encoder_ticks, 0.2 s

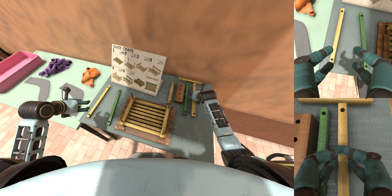R joints 5 23 -6 89 9 -59 114, 549 -362 845, 56 -16 -81, -27 -96 0, 0, tips 19 -7 127, 19 3 126, -19 16 130, -19 -16 130. L joints -27 28 26 134 42 -78 85, 401 359 985, 57 -9 -82, -15 -99 0, 37, tips 19 27 131, 19 -27 131, -19 -28 131, -19 27 131. Torso joints 802. Base. Head 0 57. Camera 122 0 1488, 54 0 -84, 0 -100 0
2103,2311,1985,3063,2155,1380,3349,0,19,-7,127,19,3,126,-19,16,130,-19,-16,130,1740,2368,2346,3576,2527,1161,3011,37,19,27,131,19,-27,131,-19,-28,131,-19,27,131,802,0,0,2048,2047,2701

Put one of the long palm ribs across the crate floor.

2098,2320,1993,3103,2164,1344,3348,0,19,6,119,19,-17,113,-19,-18,110,-19,18,110,1740,2369,2345,3576,2527,1161,3012,37,19,27,131,19,-27,131,-19,-27,131,-19,27,131,802,0,0,2048,2047,2701
